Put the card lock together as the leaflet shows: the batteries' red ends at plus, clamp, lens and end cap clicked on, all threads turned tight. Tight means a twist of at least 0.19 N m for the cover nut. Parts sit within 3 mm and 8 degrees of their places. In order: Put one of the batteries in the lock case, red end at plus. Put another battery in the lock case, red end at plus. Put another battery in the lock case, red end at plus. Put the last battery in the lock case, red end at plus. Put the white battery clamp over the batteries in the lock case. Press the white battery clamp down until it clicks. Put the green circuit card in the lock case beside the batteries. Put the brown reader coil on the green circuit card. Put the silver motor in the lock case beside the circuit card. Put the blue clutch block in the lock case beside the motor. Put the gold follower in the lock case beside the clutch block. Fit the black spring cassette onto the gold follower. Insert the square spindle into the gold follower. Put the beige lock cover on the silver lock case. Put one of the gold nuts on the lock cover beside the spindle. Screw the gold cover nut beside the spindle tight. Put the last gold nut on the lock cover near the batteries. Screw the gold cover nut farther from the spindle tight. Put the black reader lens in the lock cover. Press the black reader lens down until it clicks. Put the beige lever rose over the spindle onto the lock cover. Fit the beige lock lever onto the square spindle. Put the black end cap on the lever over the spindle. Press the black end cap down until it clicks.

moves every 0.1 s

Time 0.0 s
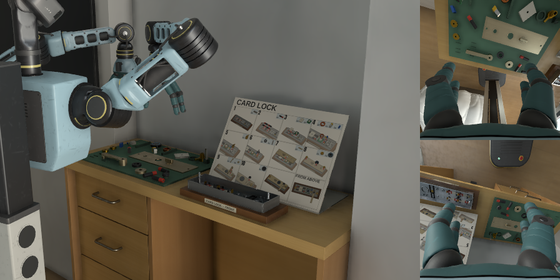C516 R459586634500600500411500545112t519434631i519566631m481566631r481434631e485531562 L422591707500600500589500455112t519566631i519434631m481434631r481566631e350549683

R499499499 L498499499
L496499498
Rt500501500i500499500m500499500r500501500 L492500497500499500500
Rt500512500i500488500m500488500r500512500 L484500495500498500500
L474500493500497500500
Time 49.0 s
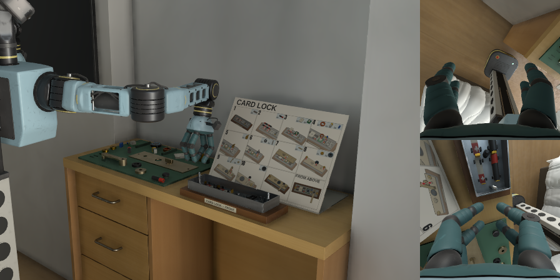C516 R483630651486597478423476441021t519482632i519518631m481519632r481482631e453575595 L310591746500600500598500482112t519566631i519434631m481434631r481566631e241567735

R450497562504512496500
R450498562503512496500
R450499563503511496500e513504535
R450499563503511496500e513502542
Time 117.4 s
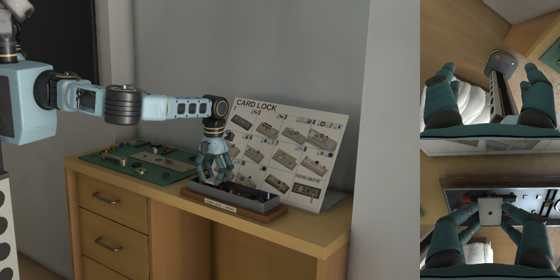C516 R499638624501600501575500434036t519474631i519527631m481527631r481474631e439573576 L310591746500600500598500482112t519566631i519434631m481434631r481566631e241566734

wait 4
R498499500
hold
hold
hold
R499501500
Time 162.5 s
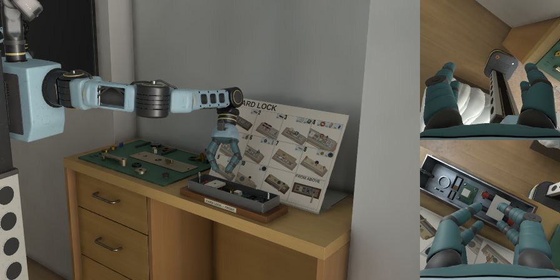C516 R504631631491589455402502522026t519479632i519520631m481520631r481480631e456574601 L314591755500600500598500482112t519566631i519434631m481434631r481566631e245566743

R465495573509482499500
R464496573509482500500
R464497573510482501500e511494526 Le500501500
R465498573510482501500
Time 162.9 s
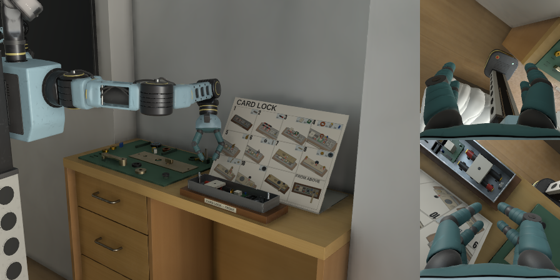C516 R493630655501593463400501502026t519479632i519520631m481520631r481480631e459573607 L314591755500600500598500482112t519566631i519434631m481434631r481566631e245566743

R465498573510482501500
R465499573510482502500
R465500573510482502500
R465501573509481503500e508493547
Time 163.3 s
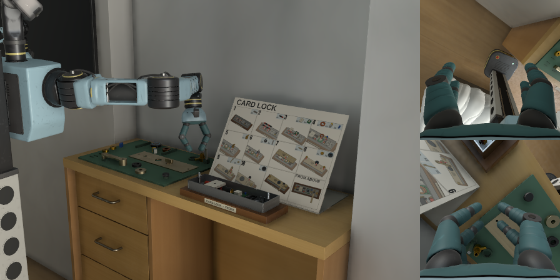C516 R482630679506596473402501482026t519479632i519520631m481520631r481480631e462571619 L314591755500600500598500482112t519566631i519434631m481434631r481566631e245567743

R465502573509481503500
R465502574509481503500
R466503574510482504500
R466504573510482504500
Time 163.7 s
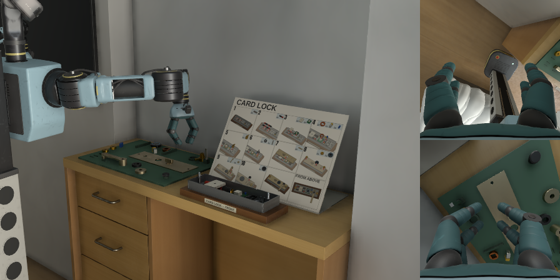C516 R471631703507598483408500462026t519479632i519520631m481520631r481480631e464569636 L314591755500600500598500482112t519566631i519434631m481434631r481566631e245567743

R466506573509481505500
R466507573509481505500
R466510571509482505500
R470512564508484504500e482505552
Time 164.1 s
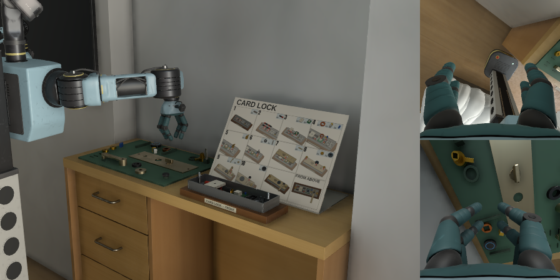C516 R460633727504600493417499444026t519479632i519520631m481520631r481480631e461571654 L314591755500600500598500482112t519566631i519434631m481434631r481566631e245567743

R474513554507486504500
R482513538505490503500
R489512523504494502500
R495510511
